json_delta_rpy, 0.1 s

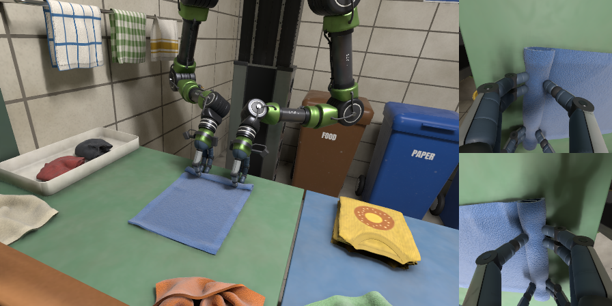R 294 -80 822, 12 0 -99, -99 0 -12, 21, tips 0 -20 145, 12 18 146, -12 18 146. L 294 54 822, 13 0 -99, 99 0 13, 22, tips 0 21 146, 12 -18 146, -12 -18 146. Base. Camera 1011 264 1273, -86 -29 -43, -36 93 8

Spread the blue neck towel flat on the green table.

{"right": {"grip": 0.18}, "left": {"grip": 0.20, "thumb": {"thumb_x": 0.0, "thumb_y": 0.5, "thumb_z": -1.0}, "index": {"index_x": 0.0, "index_y": -1.0, "index_z": 0.2}, "middle": {"middle_x": 0.0, "middle_y": -1.3, "middle_z": 0.3}}}
